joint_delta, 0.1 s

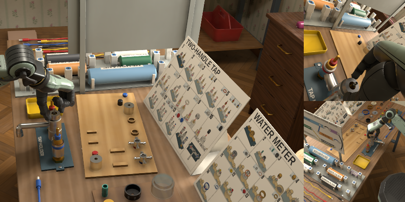R joints -6 -6 123 25 -89 -39, 457 139 134, 1 0 -100, 63 78 0, 18, tips 20 30 149, 20 83 150, 8 52 89, -13 48 79. Torso joints 757. Base. Camera 620 -978 929, 10 83 -55, 99 -6 9

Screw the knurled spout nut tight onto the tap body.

R513515485531470454495t500502500i500497501m500500500r500500500 B500500500
